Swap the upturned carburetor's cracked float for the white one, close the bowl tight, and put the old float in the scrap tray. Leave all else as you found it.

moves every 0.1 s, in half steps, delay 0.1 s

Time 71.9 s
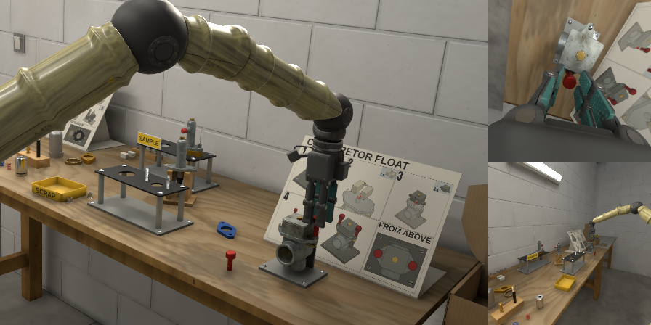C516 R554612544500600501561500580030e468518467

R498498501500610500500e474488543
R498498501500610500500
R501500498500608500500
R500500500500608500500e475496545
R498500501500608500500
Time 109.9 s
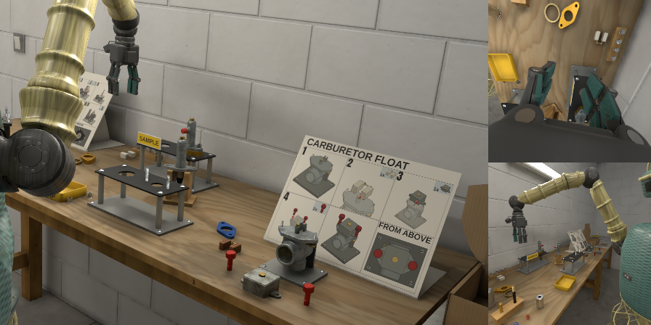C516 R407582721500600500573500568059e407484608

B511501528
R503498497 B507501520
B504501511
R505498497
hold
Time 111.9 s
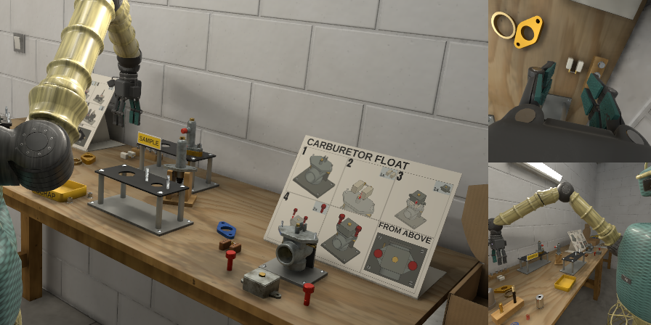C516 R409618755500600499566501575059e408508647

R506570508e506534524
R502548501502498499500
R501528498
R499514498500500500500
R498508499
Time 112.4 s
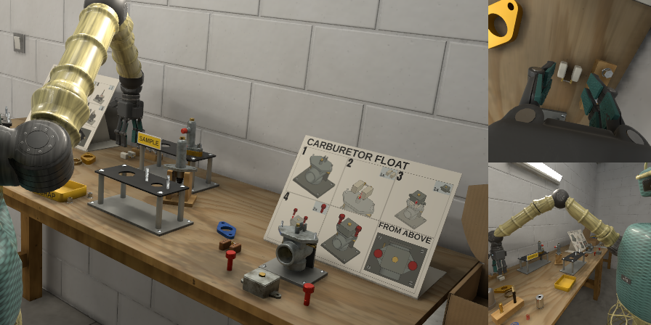C516 R411635757500600500565500576059e409516653

hold
hold
hold
hold
R500510500
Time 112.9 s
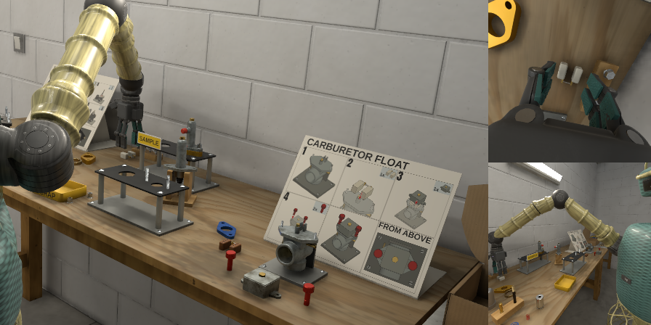C516 R410636757500600500565500576059e409517653

R499522498
R499532498
R498536499
R498530499
R500520500
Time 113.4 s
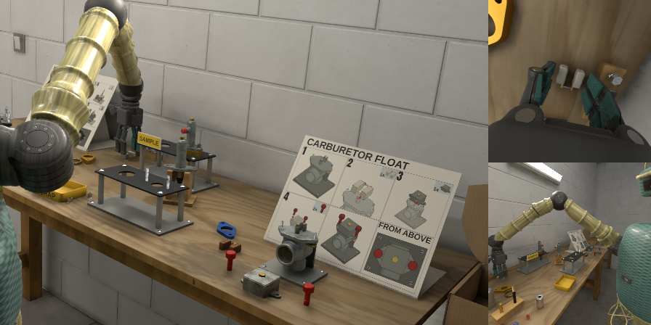C516 R410642757500600500565500576059e409520655

R500510500
R499506498
hold
hold
R500498500500500500487
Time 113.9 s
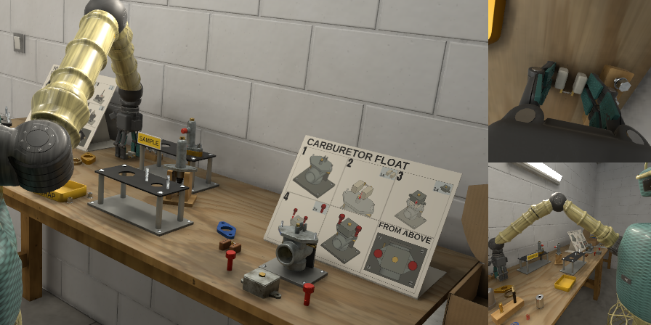C516 R410646757500600500565500576059e409521657

hold
hold
hold
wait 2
R498486499500500500497
R498470499
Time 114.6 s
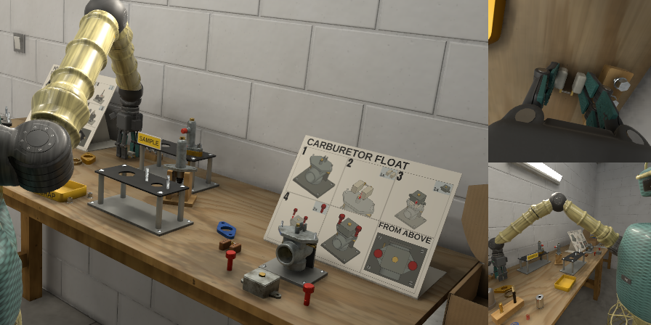C516 R410646757500600500565500576048e409521657

R500450500e507476483
R499436498500492500500e512472478
R497428497500460500500e524468473
R493424496501426498500e541470472
R486422490500406500500
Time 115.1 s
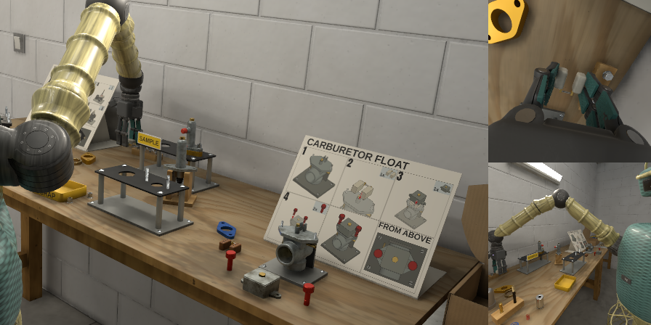C516 R410632757500600500555500584048e412515652

R481424486498400499500
R477428485500398500500
R472432482500398500500e551482473
R469432479500398500500e551486475
R467432476500398500500e546490477
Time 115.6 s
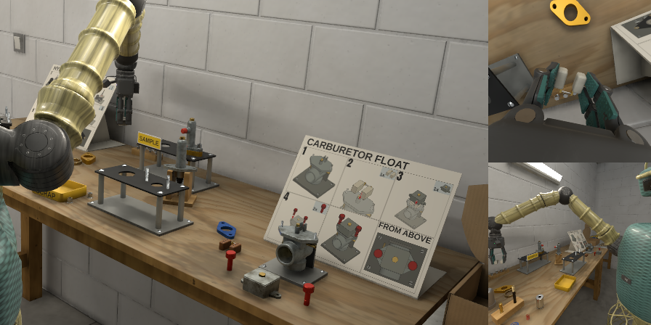C516 R404612753500600500464500593048e425508643

R463436475500400500500e541492478
R461438475499400498500e538496482
R460440472499398498500
R458444472500398500500
R458446472499402502500
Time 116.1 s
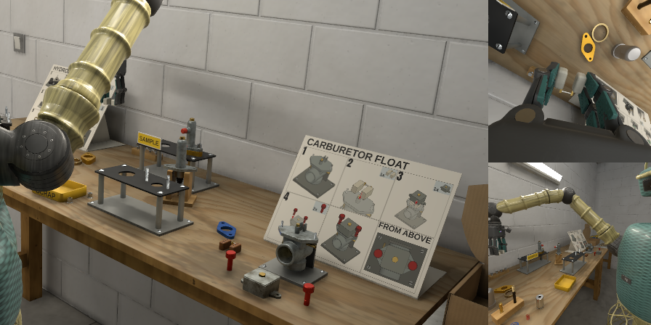C516 R393592745501600500401501512048e438505636

R459450474500412500500e525504492
R469464479500438500500e518504497
R479478486498468499500e507500498
R488488492498488499500
R493494496
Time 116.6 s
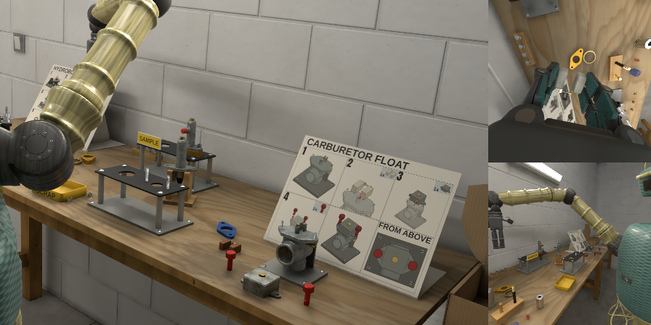C516 R386582740500600500410500456048e441505635

R497498497499500502500
hold
R500500500500500500500
hold
hold
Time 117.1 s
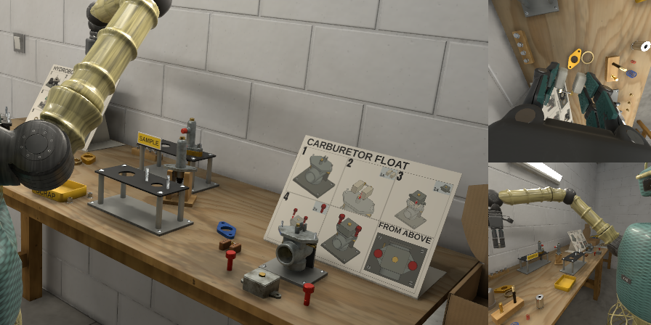C516 R385582739500600500411500454048e441505635

hold
B499500498
B497500492
R499498498 B494500484
B490500475
